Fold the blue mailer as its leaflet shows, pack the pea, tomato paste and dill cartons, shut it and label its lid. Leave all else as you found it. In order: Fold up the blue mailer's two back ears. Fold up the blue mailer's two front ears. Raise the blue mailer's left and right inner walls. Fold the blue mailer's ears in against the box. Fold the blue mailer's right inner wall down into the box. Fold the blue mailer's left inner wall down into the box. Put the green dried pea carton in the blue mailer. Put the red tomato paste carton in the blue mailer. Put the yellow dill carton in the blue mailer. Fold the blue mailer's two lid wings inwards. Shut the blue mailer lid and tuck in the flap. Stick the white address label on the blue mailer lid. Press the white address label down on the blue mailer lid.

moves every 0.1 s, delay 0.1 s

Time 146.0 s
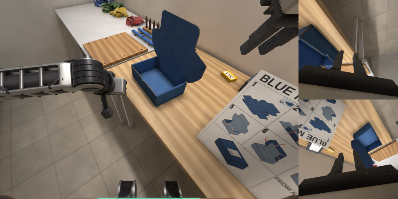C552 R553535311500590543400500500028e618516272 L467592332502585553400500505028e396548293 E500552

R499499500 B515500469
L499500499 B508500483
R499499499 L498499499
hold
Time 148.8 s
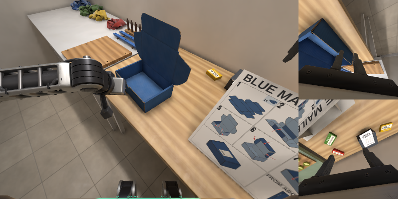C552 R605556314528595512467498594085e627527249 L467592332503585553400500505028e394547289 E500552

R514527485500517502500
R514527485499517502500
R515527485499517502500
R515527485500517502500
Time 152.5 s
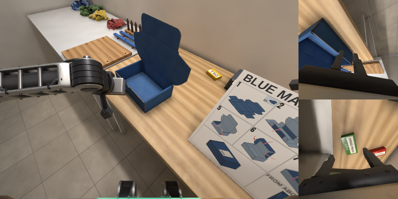C552 R624591294519598491545500589085e628518231 L467592332503585553400500505028e394547289 E500552

hold
R506512498500499500500
R512526496
R516537495
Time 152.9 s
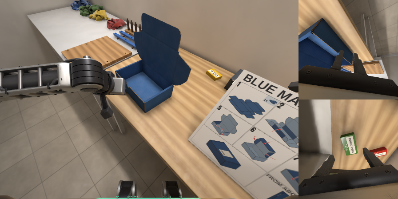C552 R626597293519598491544500590085e628518231 L467592332503585553400500505028e395547289 E500552

R517542496
R512539497
R505532498
R501525499
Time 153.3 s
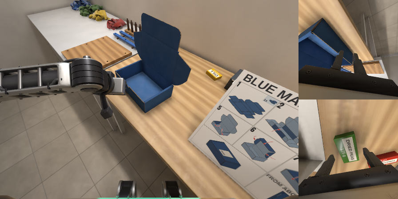C552 R631613292518598490544500590085e628523235 L467592332503585553400500505028e394547289 E500552

R500518500
R500510500
hold
hold
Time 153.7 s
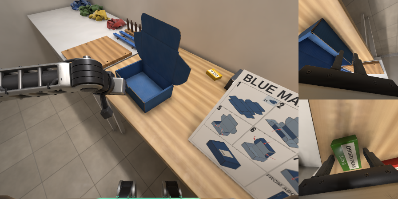C552 R631618292519598491544500590085e628526236 L467592332503585553400500505028e394547289 E500552

R500500500500499500497
hold
R500500500500500500500
R500499500500500500497
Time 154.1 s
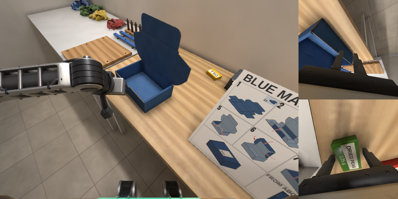C552 R631618292519598491544500590082e628526236 L467592332503585553400500505028e394547289 E500552

hold
R500500500500500500497
hold
R500500500500500500497
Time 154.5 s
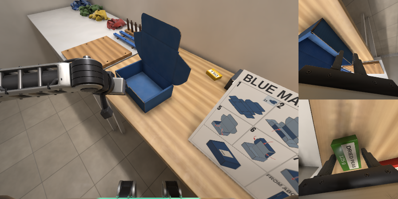C552 R631618292519598491544500590076e628526236 L467592332503585553400500505028e394547289 E500552

hold
R500500500500500500497
hold
R500500500500500500497
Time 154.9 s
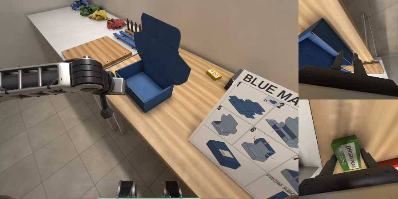C552 R631618292519598491544500590070e628526236 L467592332503585553400500505028e394547289 E500552

hold
R500500500500500500497
hold
R500500500500500500497
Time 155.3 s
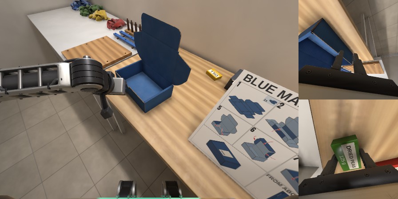C552 R631618292519598491544500590064e628526236 L467592332503585553400500505028e394547289 E500552

hold
R500500500500500500497
hold
R500500500500500500497
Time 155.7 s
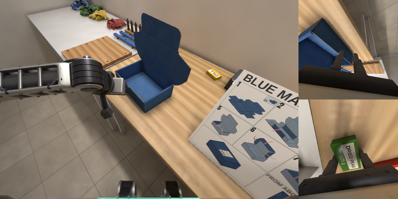C552 R631618292519598491544500590057e628526236 L467592332503585553400500505028e394547289 E500552

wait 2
R500499500
R500491500
R500481500
R500472500
R500466500
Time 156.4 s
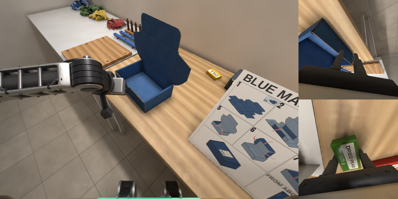C552 R631613291519598491544500590057e628522234 L467592332503585553400500505028e394547289 E500552

R500464501
R500465500
R500470500
R500477500
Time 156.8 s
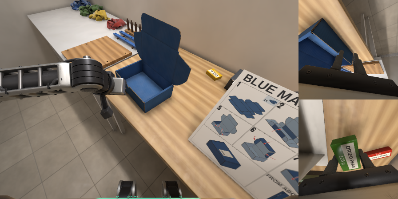C552 R631598292519598491543500590057e627515230 L467592332503585553400500505028e394547289 E500552

R500488500
R500496500
hold
hold
R500498500 L500498500
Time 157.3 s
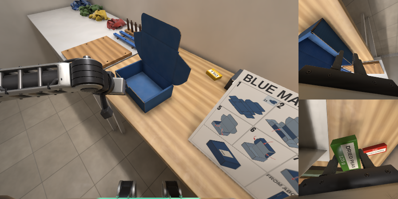C552 R631593292519598491543500590057e627514229 L467592332503585553400500505028e394547289 E500552

R500491500e500491500 L500491500e500492500
R500482500e500482500 L500483500e500483500
R500477500e500478500 L500477500e500478500
R500475500e500477499 L500475500e500477500
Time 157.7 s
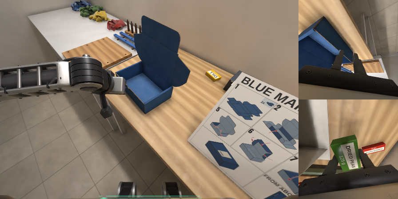C552 R631592292519598491544500590057e627513229 L467591332503585553400500505028e394546290 E500552

R500475500e500477499 L500476500e500477500
R500478500e500478500 L500479500e500478500
R500485500e500481502 L500485500e500481499
R500493500 L500493500
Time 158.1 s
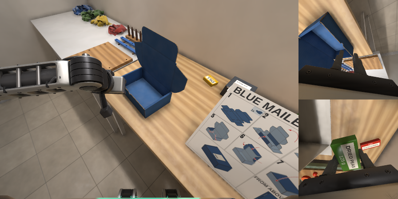C552 R631592292519598491543500590057e627513229 L467591332503585553400500505028e395546290 E500552

hold
hold
hold
hold
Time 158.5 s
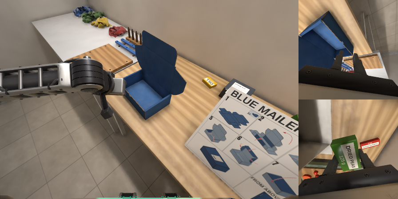C552 R631593292519598491544500590057e627514229 L467592332503585553400500505028e395547289 E500552

R493496507502496501500 L490500493497500500522
R486493515504492503500 L479500486494499500500
R479490522506488504500 L470501480492499500500
R475488527507485505500 L465502475490499500500
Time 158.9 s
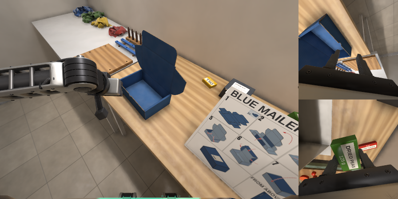C552 R627591296516599496536498593057e627516230 L461592328502588548400500504050e388546283 E500552

R474487529507484506500 L463502473490499500500
R474488528507484506500 L463502473490499500500
R474488528507485505500 L463502474489499500500
R474487528507485505500 L462502474489499501500
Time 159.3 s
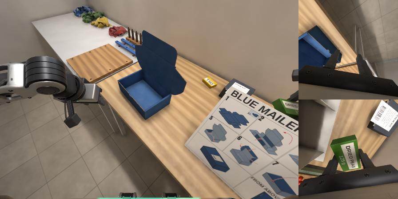C552 R616586308507599510513489599057e628522234 L445593316502594534400501503050e376540267 E500552

R474488529507484506500 L462502474489499501500
R474488529507484506500 L464502474489499500500
R474488528507484506500 L469501478491499500500
R474487527508484506500 L476501483493499500500
